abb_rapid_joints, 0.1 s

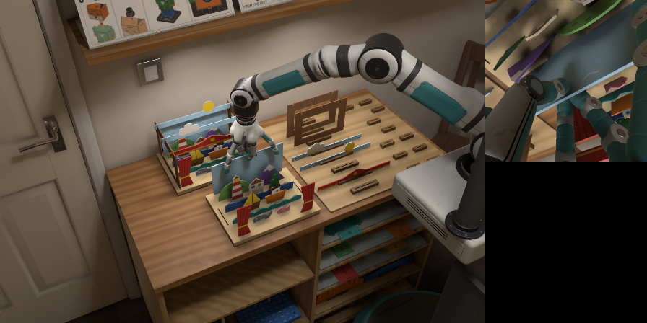R joints -43 55 67 -4 58 45, 572 453 153, 5 -3 -100, 100 0 5, 1, tips 0 -8 146, 89 -29 145, 6 6 147, -6 6 147, -89 -29 145. Torso joints 743. Base. Camera -556 977 1213, 69 -31 -66, -44 -90 -3
MoveAbsJ [-42.7,54.6,66.7,-4.0,57.8,44.7], vmax, fine, tool0;
g_MoveTo 0.8;
Set_thumb [0.0,-8.2,146.3];
Set_index [89.5,-29.0,145.4];
Set_middle [6.3,6.2,146.8];
Set_ring [-5.6,5.9,146.8];
Set_little [-89.3,-29.0,145.0];
Set_torso [742.8];
Set_base [0.0,0.0,0.0];

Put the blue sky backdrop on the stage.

MoveAbsJ [-42.3,55.3,66.2,-3.4,57.7,44.1], vmax, fine, tool0;
g_MoveTo 0.0;
Set_thumb [0.0,0.1,141.6];
Set_index [89.4,-28.9,145.5];
Set_middle [-0.9,-1.5,140.6];
Set_ring [2.3,-3.9,139.0];
Set_little [-90.0,-28.9,145.1];
Set_base [0.0,-0.1,0.0];
